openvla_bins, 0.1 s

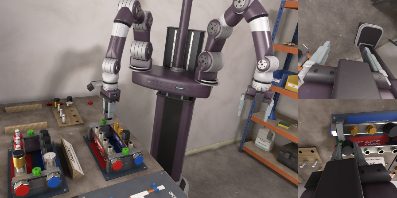R -186 65 1049, -11 92 36, 59 36 -72, 34. L 443 70 972, -10 93 36, -93 -22 29, 94. Base. Camera 600, 10 -93 -36

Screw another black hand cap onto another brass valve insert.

142 134 117 131 103 119 81 128 128 128 128 128 128 255 128 128 128
